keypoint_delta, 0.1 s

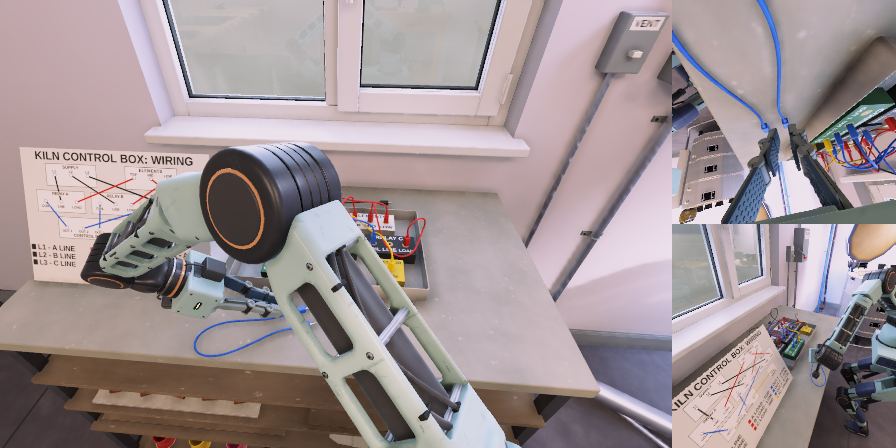R -127 537 404, 72 66 22, -30 0 95, 17. Base. Camera 588, 0 63 77, 100 0 0

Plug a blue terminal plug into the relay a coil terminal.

R512502506502500489498500507 B500500500
